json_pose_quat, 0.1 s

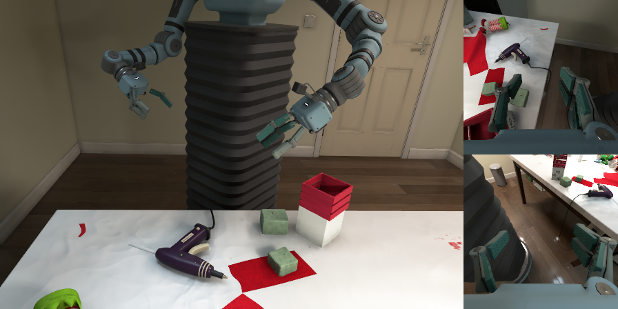R 365 -32 164, -17 82 -54, 98 21 0, 110. L 378 422 186, 67 -41 -63, -52 -85 1, 70. Camera 987 814 485, -69 -59 -42, -66 75 5
{"right": {"position": [0.365, -0.032, 0.164], "rotation": [0.371, -0.552, -0.683, -0.301], "gripper": 0.110}, "left": {"position": [0.378, 0.422, 0.186], "rotation": [0.119, 0.868, -0.242, 0.416], "gripper": 0.070}}

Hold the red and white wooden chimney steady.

{"right": {"position": [0.364, -0.032, 0.165]}, "left": {"position": [0.367, 0.453, 0.185], "rotation": [0.106, 0.882, -0.196, 0.415]}}
